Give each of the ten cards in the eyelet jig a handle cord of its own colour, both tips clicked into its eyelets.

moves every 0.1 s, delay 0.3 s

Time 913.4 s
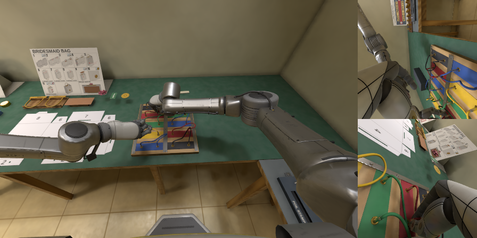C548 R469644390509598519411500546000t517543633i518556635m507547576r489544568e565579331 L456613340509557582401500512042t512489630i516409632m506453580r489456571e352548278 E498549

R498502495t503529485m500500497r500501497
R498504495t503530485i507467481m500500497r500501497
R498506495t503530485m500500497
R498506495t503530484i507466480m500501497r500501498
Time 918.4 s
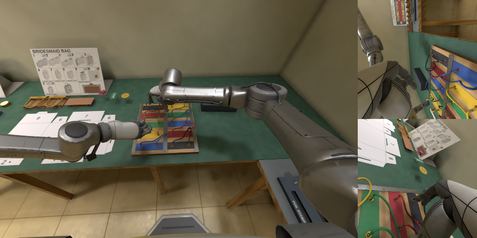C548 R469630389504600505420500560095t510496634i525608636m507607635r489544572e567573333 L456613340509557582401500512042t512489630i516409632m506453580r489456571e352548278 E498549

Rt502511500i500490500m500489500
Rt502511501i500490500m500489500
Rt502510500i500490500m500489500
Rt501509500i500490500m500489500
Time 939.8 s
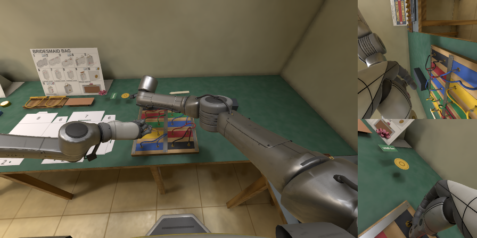C548 R448643406500600500461500592000t519545623i519557624m507547576r489544568e528580327 L457613340509557582401500512042t512489630i516409632m506453580r489456571e352549278 E498549

R501504498t504531481m500500497r500501497
R501505498t504531481m500500497r500501497
R502506499t504531481m500500497r500501497
R502507499t504531481m500501497
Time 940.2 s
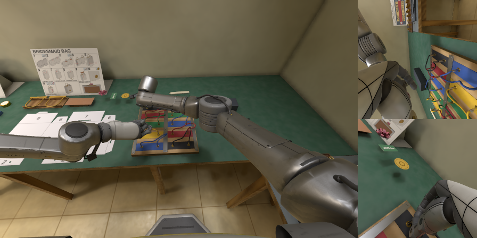C548 R448643407500600500461500592000t519545623i519557624m507547572r489544564e527580327 L457613340509557582401500512042t512489630i516409632m506453580r489456571e352549278 E498549

R502508498t504531482r500501499
Rt504531482r500501499
Rt504531482
Rt504531482
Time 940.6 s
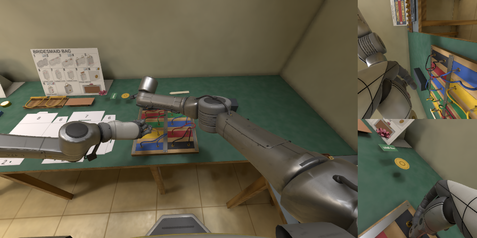C548 R448644407499600500461499592000t519545623i519557624m508548568r489545561e527581327 L456613341509557582401500512042t512489630i516409632m506453580r489456571e352549279 E498549

Rt504531482
Rt504531482
R502508498t504531482
R502510498t504531482
R502512498t504531482
R502513498t504531482
Rt504531482
R502513498t504530483
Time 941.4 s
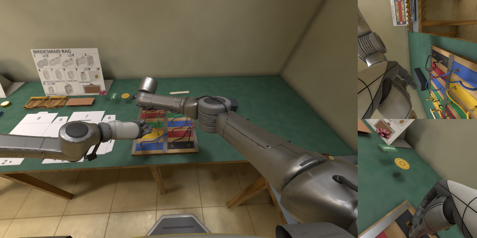C548 R448644408499600501461499592000t519545622i520557623m508548568r489546560e526581327 L456613341509557582401500512042t512489630i516409632m506453580r489456571e352549279 E498549

Rt504530483
Rt504530483
Rt504530483
Rt504530483
Rt504530483
R502510498t503526487i505476485m499500501r500500501
R502506498t499504502i501495500m499498503r500498505
R502502498t494476509i497523509m499500506r500497507
R502500498t494469507i497533508m500499507r500499506
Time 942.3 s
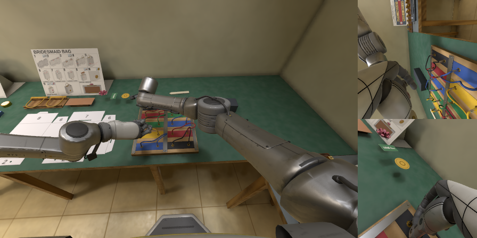C548 R448644408499600501461499592000t519545622i520557623m507548568r489546560e526581327 L456613341509557582401500512042t512489630i516409632m506453580r489456571e352549280 E498549

R502500498t494463506i497536505r500499506
R501495498t497479501i499517501m500500506r500500505
R501489498i500503500m500500505
R501484498t500499500
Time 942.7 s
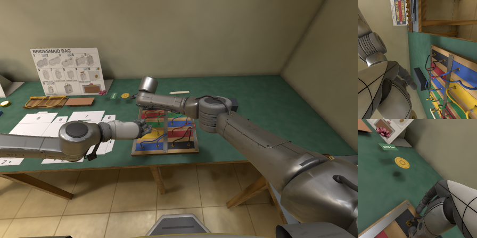C548 R448644407500600500461500592027t514522630i517583632m507547575r489544567e527581327 L456613340509557581401500512042t512489630i516409632m506453580r489456571e352549278 E498549

R502478498t500502500
R503471498
R508465494
R517460488e529484513
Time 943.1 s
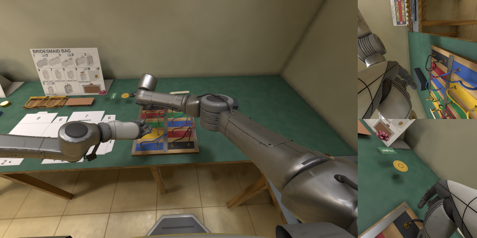C548 R448639406500600500461500592044t512509631i516591632m507547580r489544571e529579328 L457613340509557582401500512042t512489630i516409632m506453580r489456571e352548278 E498549

R528463481
R537471475
R543479471
R545483470
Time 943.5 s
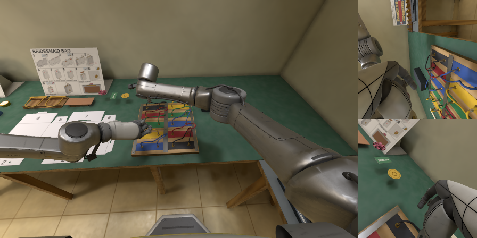C548 R455623402500600501461499592042t512511631i516591632m507547580r489544571e543573333 L457613340510557582401500512042t512489630i516409632m506453580r489456571e352548278 E498549

R545483470e550499498
R545484470e549496496
R543485471e545496494
R539486473e539495493
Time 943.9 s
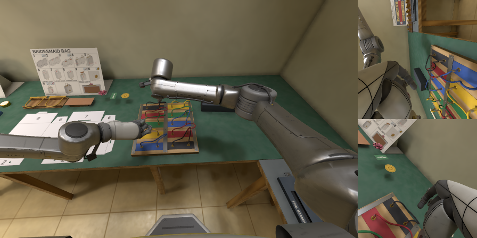C548 R472615391499600501461498592042t512511631i516591632m507547580r489544571e565574333 L456613340510557582401500512042t512489630i516409632m506453580r489456571e352549278 E498549

R532488478
R526491482
R518494488
R509498494
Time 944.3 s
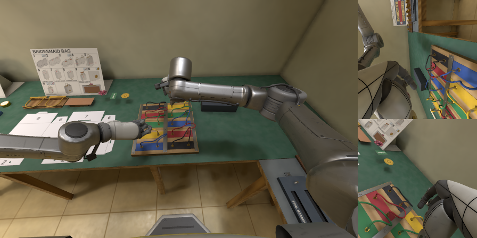C548 R486610381499600501461499592042t512511631i516591632m507547580r489544571e580573331 L456613340510557582401500512042t512489630i516409632m506453580r489456571e352549278 E498549

R503500498
hold
hold
hold
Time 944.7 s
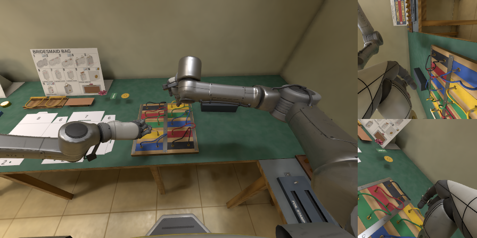C548 R492608377500600500461499592042t512511631i516591632m507547580r489544571e587572329 L456613340509557582401500512042t512489630i516409632m506453580r489456571e352549278 E498549

hold
hold
hold
hold
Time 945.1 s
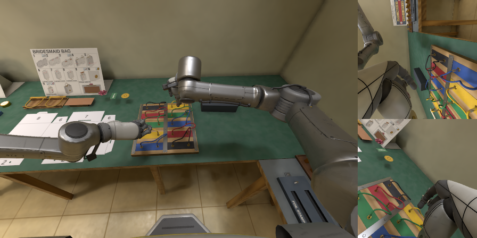C548 R492608377500600500461500592042t512511631i516591632m507547580r489544571e587572329 L456613340509557582401500512042t512489630i516409632m506453580r489456571e352549278 E498549

hold
hold
hold
hold
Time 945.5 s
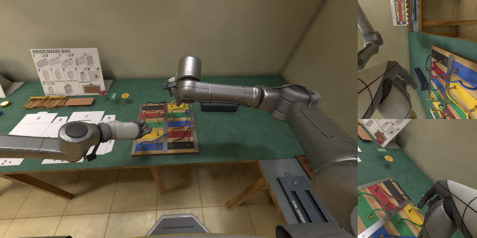C548 R492608377500600500461500592042t512511631i516591632m507547580r489544571e587572329 L456613340509557582401500512042t512489630i516409632m506453580r489456571e352549278 E498549

done
